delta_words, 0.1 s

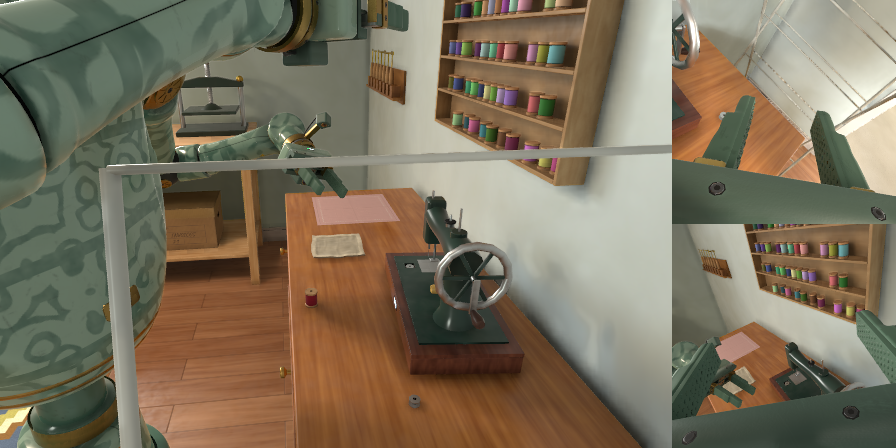R 15 -12 544, 47 7 88, 88 -6 -47, 110. L -13 268 802, 48 34 -81, -76 -31 -57, 46. Camera 619, 0 39 92, 100 1 0

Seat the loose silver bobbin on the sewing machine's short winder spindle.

R right 0 L right 23 down 46 near 29 tipaway 7 ccw 1 tipleft 2
